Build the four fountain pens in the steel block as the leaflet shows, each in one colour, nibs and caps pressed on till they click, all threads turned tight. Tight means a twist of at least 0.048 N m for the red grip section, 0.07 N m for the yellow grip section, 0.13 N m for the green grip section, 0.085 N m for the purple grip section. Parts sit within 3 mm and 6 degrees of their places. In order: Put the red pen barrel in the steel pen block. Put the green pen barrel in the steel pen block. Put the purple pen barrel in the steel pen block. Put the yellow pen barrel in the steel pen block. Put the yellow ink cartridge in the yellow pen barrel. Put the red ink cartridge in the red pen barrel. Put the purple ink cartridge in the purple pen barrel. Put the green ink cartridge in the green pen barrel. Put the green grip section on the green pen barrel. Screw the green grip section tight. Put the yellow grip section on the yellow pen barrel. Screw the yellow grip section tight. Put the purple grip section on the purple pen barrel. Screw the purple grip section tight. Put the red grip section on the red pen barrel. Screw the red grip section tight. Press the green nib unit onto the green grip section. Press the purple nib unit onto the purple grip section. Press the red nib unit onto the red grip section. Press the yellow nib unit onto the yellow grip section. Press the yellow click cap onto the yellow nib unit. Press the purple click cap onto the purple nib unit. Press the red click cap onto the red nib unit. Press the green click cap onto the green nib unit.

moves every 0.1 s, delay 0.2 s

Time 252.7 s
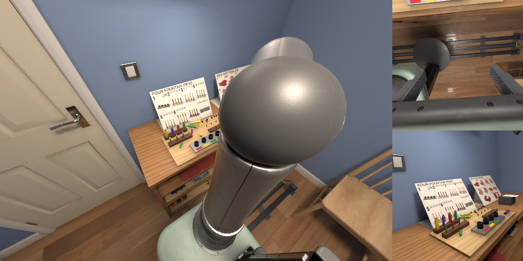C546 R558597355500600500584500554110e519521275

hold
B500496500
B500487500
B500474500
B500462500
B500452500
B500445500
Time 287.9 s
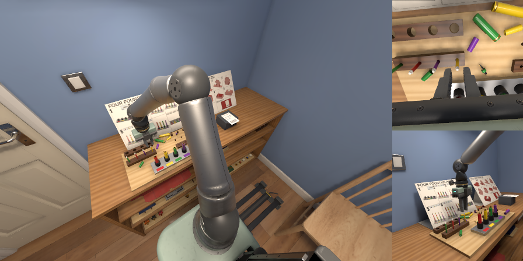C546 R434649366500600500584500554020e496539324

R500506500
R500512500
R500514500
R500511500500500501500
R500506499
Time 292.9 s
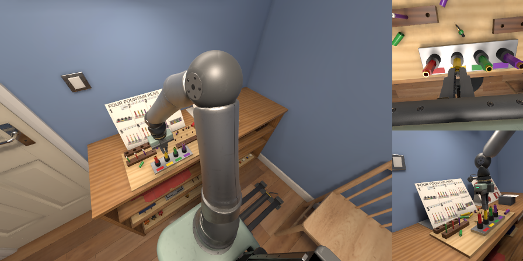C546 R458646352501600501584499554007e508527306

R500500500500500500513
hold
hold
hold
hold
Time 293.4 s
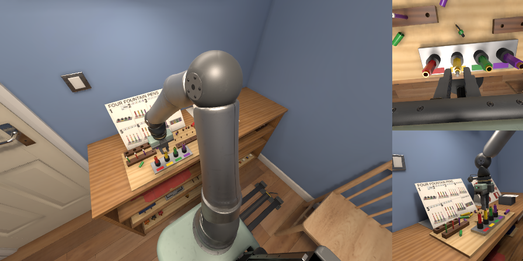C546 R458646352501600501584499554020e508527306

hold
R500487500
R496476500
R477480501e498500500
R456492503e488509520
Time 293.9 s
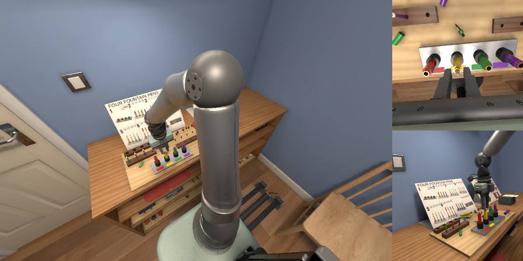C546 R458642352501600501584499554020e509526302

R444503503
R439509502500500501500
R439514503
R444517503500500501500
R458519502
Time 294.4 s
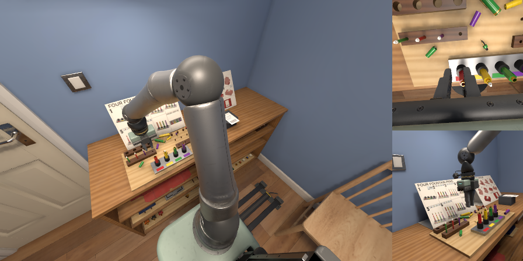C546 R435640353501600500584499554020e499532313

R473518501500500501500
R488511501
hold
hold
R500500500
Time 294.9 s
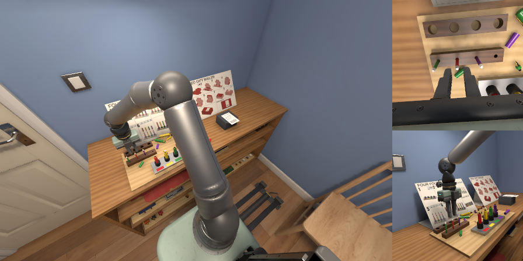C546 R415649353500600500584500554020e486542323

hold
R500503500
R500509501
R500512501
R500512500
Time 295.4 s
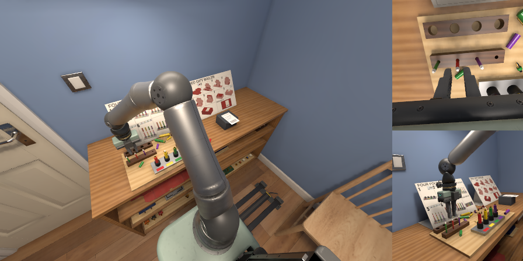C546 R415650353500600500584500554020e485542323

R500509500
R500504500
hold
R500500499500500500491
hold
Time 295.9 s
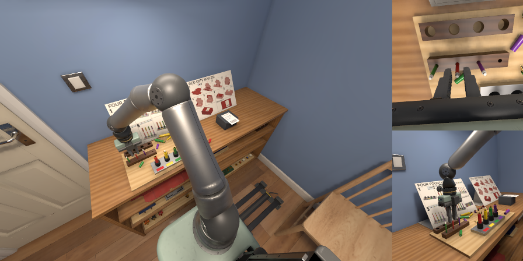C546 R415654354500600500584500554020e484544325

hold
hold
R500500500500500500497
hold
hold
hold
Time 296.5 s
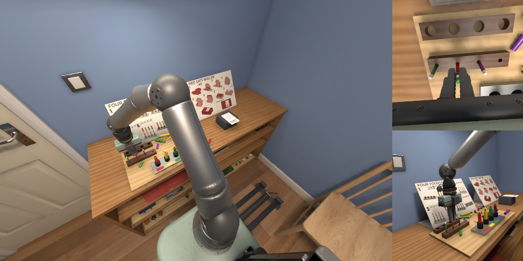C546 R415655353500600500584500554007e484544325

R500490500
R500480500
R500476500
R502476500
R512473497500497500500
R524470493500493500500e526481484
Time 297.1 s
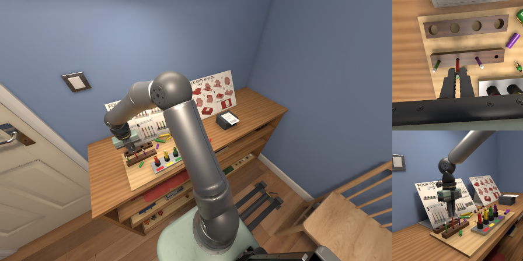C546 R415646353500600500584500554007e487540321

R537470489500490500500
R546473486500489500500
R549478485500489500500
R547484486499489499500
R534495490499492499500
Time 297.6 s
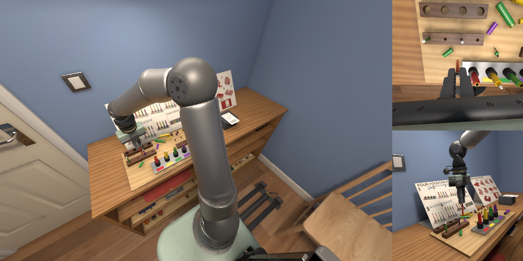C546 R433631348499600501575500567007e504528305

R520505494500496500500
R509506498500498500500
hold
hold
hold
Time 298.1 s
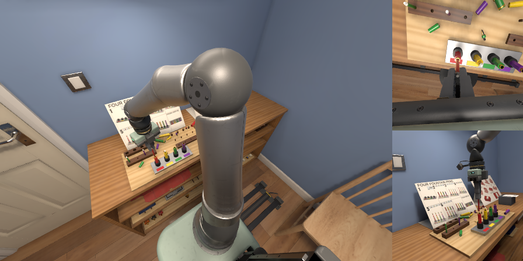C546 R446630344499600500567500574007e508524297

R500505500
R500510500
R500514500
R500517499
R499523500
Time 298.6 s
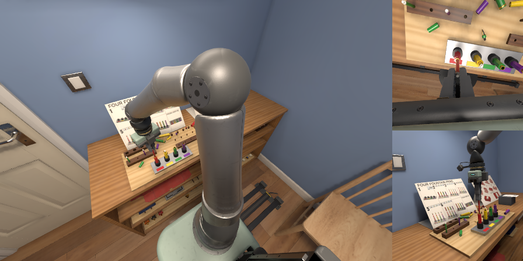C546 R446632344500600500567500574007e508525298

R500526500
R500523500
R500517500
R501509500
hold
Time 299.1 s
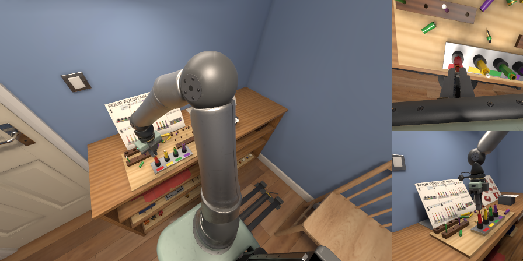C546 R446645344500600500567500574007e505528307

hold
hold
R499500500500500500513
hold
R500500500
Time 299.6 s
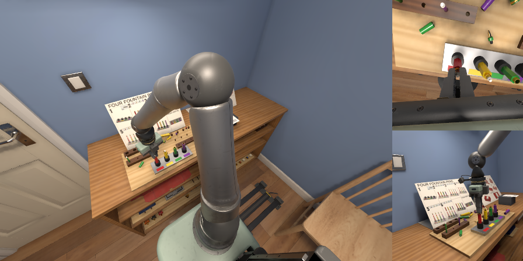C546 R446646344500600500567500574012e505528307

hold
hold
hold
hold
hold
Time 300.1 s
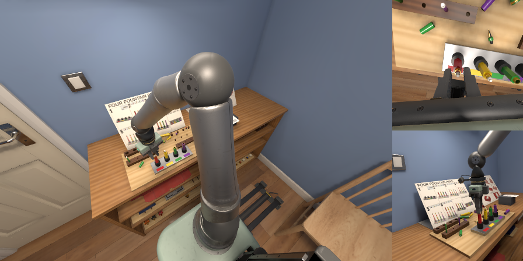C546 R446646344500600500567500574020e505528307

R500488500
R497477502500501500500
R483482512500505500500
R468495524500510500500
R459509530499514500500e476522540
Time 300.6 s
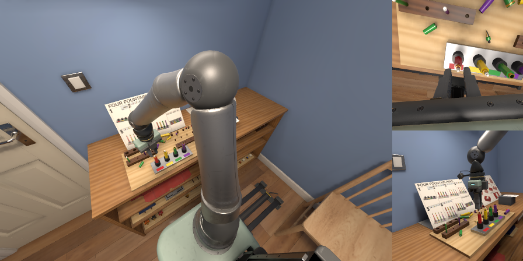C546 R443639347499600501570500572020e505528306

R458517529500515500500e472527541
R468522522500511500500
R481521513500507500500
R492513506
R498505502501501500500
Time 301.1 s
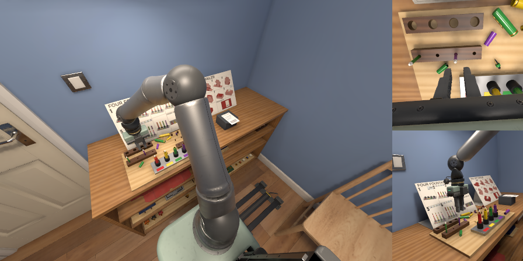C546 R426647358500600499583500556020e494538322

hold
hold
R500506500
R500512500
R500513500
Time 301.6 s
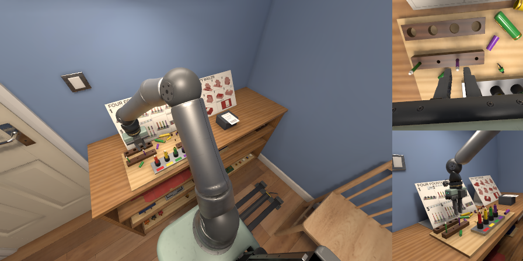C546 R424649360500600500584500554020e491541324

R500511500
R500506500
hold
hold
R500500500500500500491
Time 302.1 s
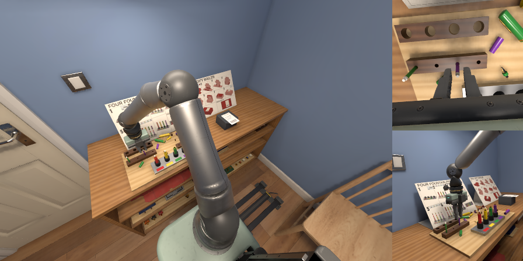C546 R424655360500600500584500554020e489543326

hold
hold
hold
R499500500500500500497
hold
R500500500
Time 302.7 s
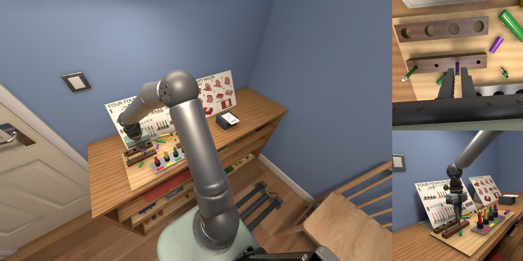C546 R425655360500600500584500554011e489543326

hold
hold
R500489500
R500478500
R500473500
R504473500
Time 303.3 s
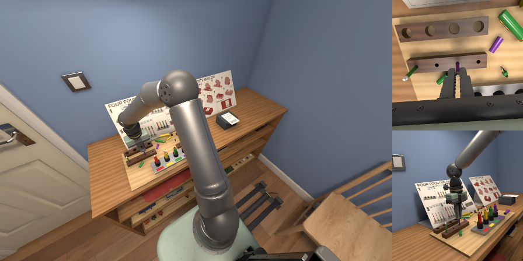C546 R424653359500600500584500554007e490542325

R523473503500497500500
R543474506500494500500
R556478507499493500500
R559481507499492500500
R561482508500492500500
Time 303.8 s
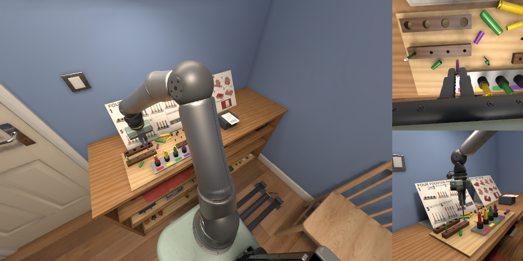C546 R437637361500600500581500559007e503532314

R563484508500492500500
R562488507500492499500
R558491507500492499500
R543499506499494500500
R527506504499496500500
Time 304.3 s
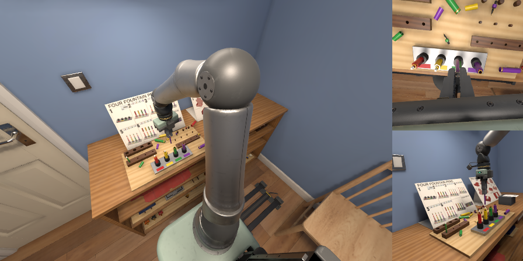C546 R468629365500600500572500570007e514525301

R512507502500498499500
hold
hold
hold
R500504500
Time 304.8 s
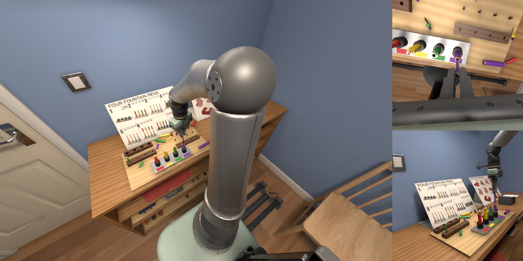C546 R482630367500600500567500574007e517524298

R500509500e504502506
R500514500
R500518500
R499523500
R500526500
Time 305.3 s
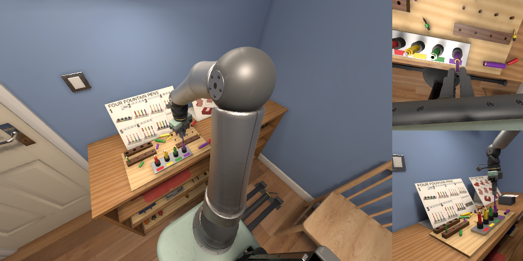C546 R482633367500600500567500574007e518525301

R500523500
R500517499
R500509500501500500500
R500503500
hold
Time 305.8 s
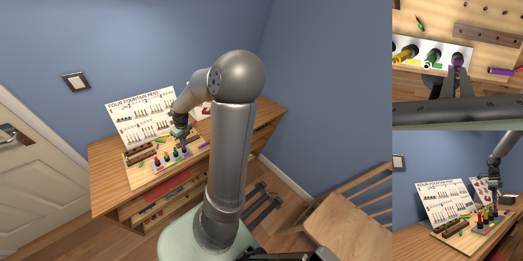C546 R482646367500600500567500574007e518528309

hold
R500500500500500500513
hold
hold
hold
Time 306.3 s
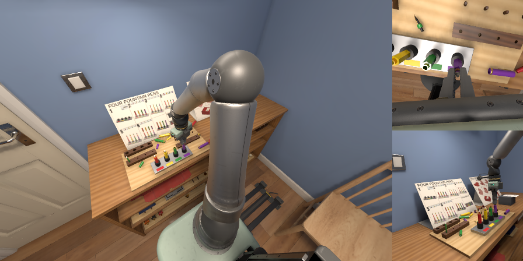C546 R482646367500600501567499574020e518528309

hold
hold
R500488500
R497477499
R481480495500502500500
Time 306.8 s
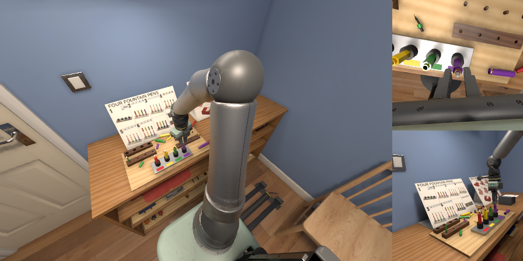C546 R482644367500600501567499574020e518527307

R463489491500504500500
R451496488500504500500
R446500486500505500500
R443504486499506500500
R443505486500506500500e480510519
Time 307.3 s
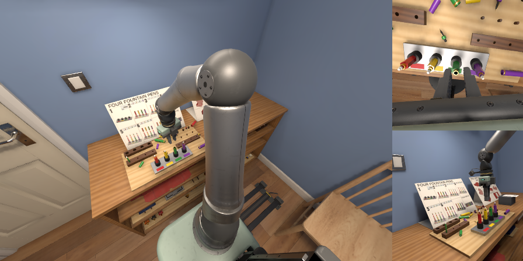C546 R461638362500600501572499569020e511527307

R444505486500506501500
R444506486500506501500
R444508486500505500500
R444509486500505500500
R446510487500505501500
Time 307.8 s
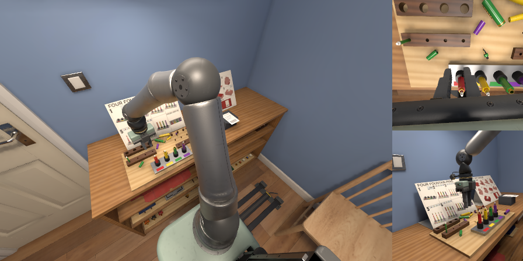C546 R433641354500600500579500562020e500533315

R449511487500505501500
R462513490500504500500
R475514493500503500500
R488508497
hold
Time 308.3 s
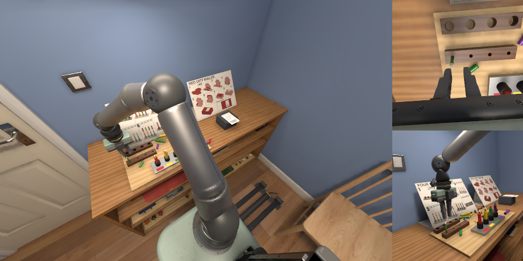C546 R407647348501600500584499555020e482542321

hold
hold
R500506501
R500512501
R500514500
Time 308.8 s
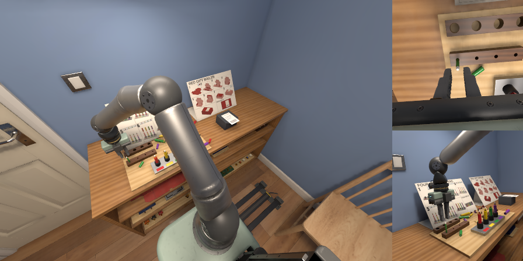C546 R405649347500600500584500554020e479544321

R501511499
R500506500
hold
R500500500
R501500500500500500491
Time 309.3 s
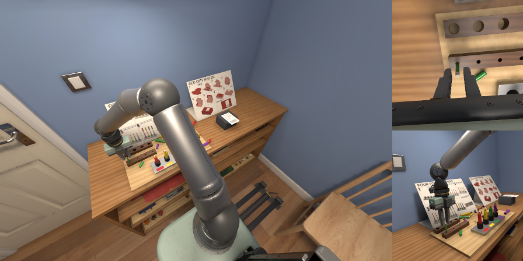C546 R405654347500600500584500554020e477546323

hold
R500500500
hold
R500500500500500500497
hold
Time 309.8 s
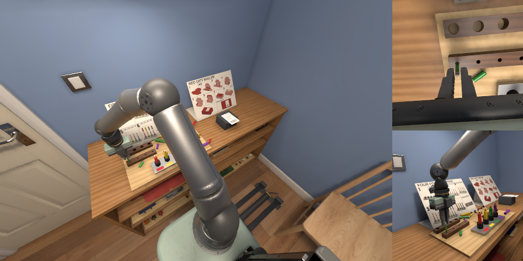C546 R406654347500600500584500554011e477546323

hold
hold
R500490500
R500480500
R500475500e510492496
R502475501
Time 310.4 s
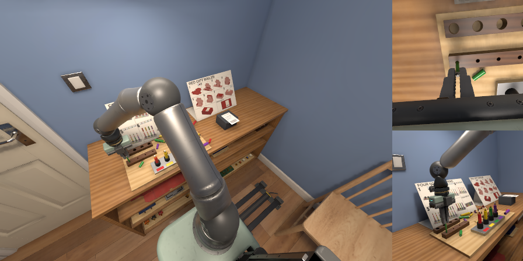C546 R406650347500600500584500554007e478545322

R518475504
R535476505
R548479509
R554482510
R557484510
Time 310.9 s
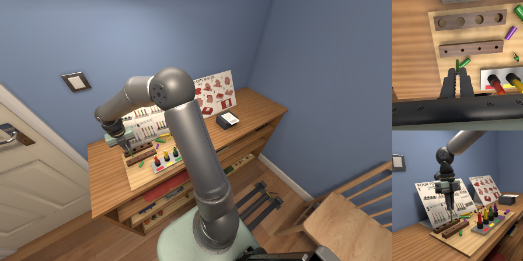C546 R416638349500600500584500554007e487538318

R558485510
R559487511
R559488511
R558490510
R554494510
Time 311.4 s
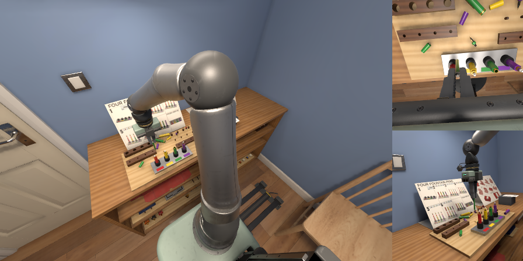C546 R452629356500600500584500554007e508526301

R539502507
R523507504
R510506502
R503502501
hold
